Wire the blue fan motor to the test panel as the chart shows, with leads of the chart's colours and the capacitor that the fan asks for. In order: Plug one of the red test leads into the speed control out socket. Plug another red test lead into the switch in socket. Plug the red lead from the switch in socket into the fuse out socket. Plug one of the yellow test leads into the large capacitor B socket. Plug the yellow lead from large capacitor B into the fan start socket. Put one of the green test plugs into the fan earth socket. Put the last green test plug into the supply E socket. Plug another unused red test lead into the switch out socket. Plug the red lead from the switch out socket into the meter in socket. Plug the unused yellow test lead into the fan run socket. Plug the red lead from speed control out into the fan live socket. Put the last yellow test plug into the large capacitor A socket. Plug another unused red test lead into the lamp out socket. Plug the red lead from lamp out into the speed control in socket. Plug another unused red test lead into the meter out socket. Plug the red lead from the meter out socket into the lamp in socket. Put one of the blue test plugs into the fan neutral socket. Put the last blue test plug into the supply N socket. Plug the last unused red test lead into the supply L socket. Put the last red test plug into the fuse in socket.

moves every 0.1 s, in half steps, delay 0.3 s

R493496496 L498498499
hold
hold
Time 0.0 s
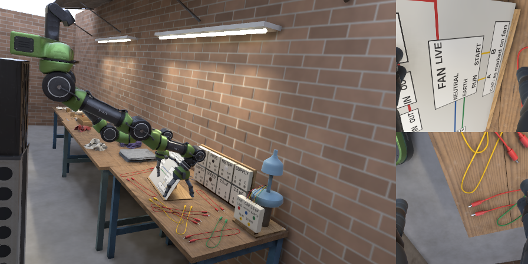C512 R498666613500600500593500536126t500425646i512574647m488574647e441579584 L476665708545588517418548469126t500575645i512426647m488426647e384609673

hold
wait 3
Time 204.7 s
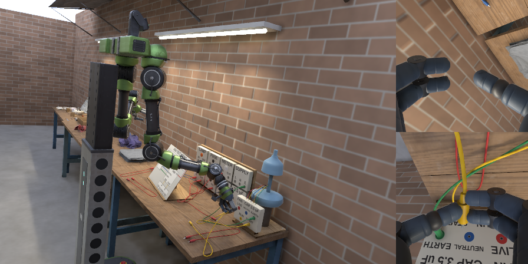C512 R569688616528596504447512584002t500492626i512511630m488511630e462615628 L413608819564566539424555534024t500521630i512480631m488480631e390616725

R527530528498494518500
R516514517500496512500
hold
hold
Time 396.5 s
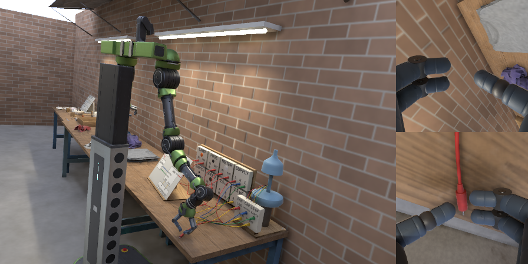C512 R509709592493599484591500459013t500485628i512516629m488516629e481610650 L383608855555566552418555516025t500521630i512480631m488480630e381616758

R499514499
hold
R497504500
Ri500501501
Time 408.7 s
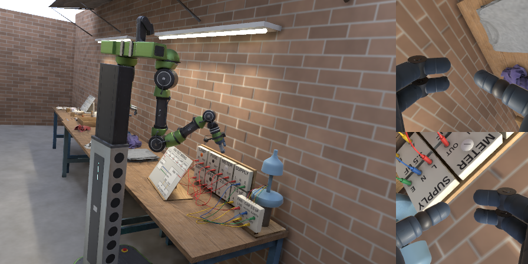C512 R557611678550568553486446583024t500479629i512520631m488520631e460616676 L383608855555566552418555516025t500521630i512480631m488480630e381616758

hold
hold
hold
hold
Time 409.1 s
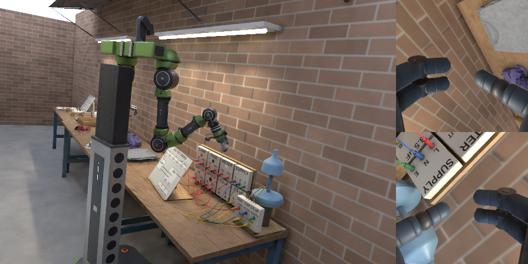C512 R559608673553565553486445582024t500479629i512520631m488520631e461616675 L383608855555566552418555516025t500521630i512480631m488480630e381616758

hold
hold
hold
hold
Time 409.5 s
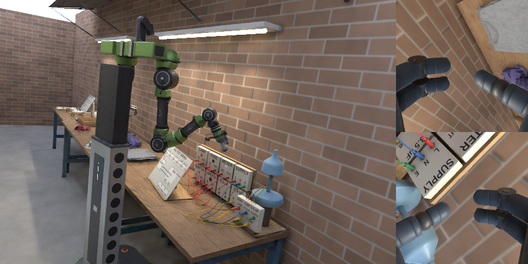C512 R559608673554565553486445582024t500479629i512520631m488520631e461616675 L383608855555566552418555516025t500521630i512480631m488480630e381616758

hold
hold
hold
hold
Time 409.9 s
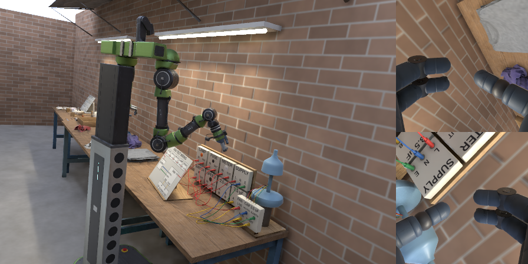C512 R559608673554566553486445582024t500479629i512520631m488520631e461616675 L383608855555566552418555516025t500521630i512480631m488480630e381616758

done
